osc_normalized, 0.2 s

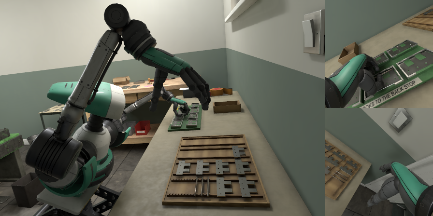R 554 -350 1174, -1 0 -100, 100 0 -1, 96, tips 15 -12 123, 21 106 124, 4 106 125, -13 107 122, -28 104 102. L 461 528 873, 13 -28 -95, -99 6 -15, 4, tips 18 -34 106, 18 -61 108, 6 -44 73, -10 -41 64, -21 -40 58. Base. Camera 621 -866 1304, -19 95 -25, 98 17 -13

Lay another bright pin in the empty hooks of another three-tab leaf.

[0.000, 0.000, 0.000, 0.000, 0.000, 0.000, -1.00, 0.000, 0.000, 0.000, 0.000, 0.000, 0.000, 0.000, 0.000, 0.000, 0.000, 0.000, 0.000, 0.000, 0.000, 0.000, 0.004, 0.000, 0.011, 0.000, 0.000, 0.000, 0.94, 0.000, 0.000, 0.000, 0.000, 0.000, 0.000, -0.001, 0.008, 0.006, 0.000, 0.000, 0.000, -0.004, 0.002, 0.007, 0.000, 0.000, 0.000]
